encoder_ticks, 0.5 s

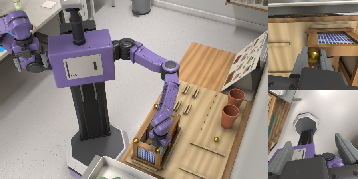R joints 169 28 51 75 41 -160 108, 374 -200 600, 0 0 -100, 0 -100 0, 94. L joints 90 44 90 72 -54 -110 13, 608 296 170, 0 0 -100, -77 -63 0, 26. Torso joints 760. Base. Camera 1416 23 1454, -68 13 -72, 20 98 -1
3975,2369,2627,2905,2517,228,3276,94,3076,2549,3072,2866,1431,799,2192,26,760,0,0,2048

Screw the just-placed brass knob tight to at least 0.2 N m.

3975,2370,2628,2906,2516,229,3276,94,2988,2541,3211,2865,1387,717,1335,0,760,0,0,2048
